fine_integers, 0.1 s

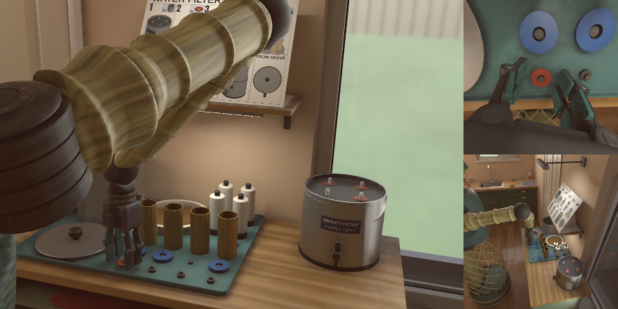R 606 16 32, 0 0 -100, -24 -97 0, 52. Base. Camera -293 -593 631, 89 33 -30, 36 -93 3
60615,1614,3250,-31179,3771,15,5170,0,0,0

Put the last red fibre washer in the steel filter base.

60562,1663,3229,-31175,3767,14,4269,3,0,2
